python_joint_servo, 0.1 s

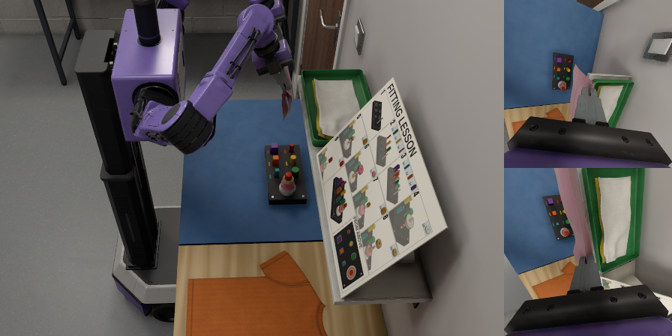R joints 151 51 70 120 80 105 -60, 422 -165 489, 41 0 -91, 91 1 41, 2. L joints 146 27 76 108 -32 -100 17, 422 34 489, 41 1 -91, 91 0 41, 2. Torso joints 807. Base. Camera 270 -1231 1367, 4 66 -75, 100 -4 2
right.servo_j([2.628, 0.892, 1.216, 2.093, 1.403, 1.839, -1.040])
right.gripper.move(0.002)
left.servo_j([2.541, 0.466, 1.325, 1.887, -0.563, -1.747, 0.301])
left.gripper.move(0.002)
torso.move(0.807)
base.move(0.000, 0.000, 0.000)

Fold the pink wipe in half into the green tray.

right.servo_j([2.683, 0.931, 1.197, 2.044, 1.361, 1.862, -1.132])
right.gripper.move(0.000)
left.servo_j([2.550, 0.380, 1.358, 1.773, -0.578, -1.780, 0.306])
left.gripper.move(0.000)
torso.move(0.808)
